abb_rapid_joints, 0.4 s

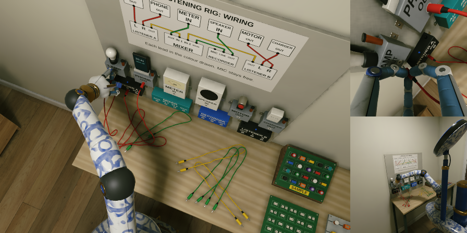R joints -17 36 38 75 110 -55 78, 646 342 240, 74 0 -68, -67 2 -74, 8, tips 0 -11 131, 12 4 132, -12 6 132. Torso joints 461. Base. Camera 199 -103 1282, 35 13 -93, 38 -92 1
MoveAbsJ [-17.0,36.3,38.4,75.2,110.0,-55.4,77.7], vmax, fine, tool0;
g_MoveTo 8.0;
Set_thumb [0.0,-10.6,130.7];
Set_index [11.8,4.2,131.6];
Set_middle [-11.6,5.7,131.6];
Set_torso [461.4];
Set_base [0.0,0.0,0.0];

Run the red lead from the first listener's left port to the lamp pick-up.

MoveAbsJ [-20.7,38.0,35.4,73.1,106.0,-58.0,83.7], vmax, fine, tool0;
g_MoveTo 0.0;
Set_thumb [0.0,-10.5,131.5];
Set_index [-5.2,4.2,119.6];
Set_middle [3.0,0.8,120.1];
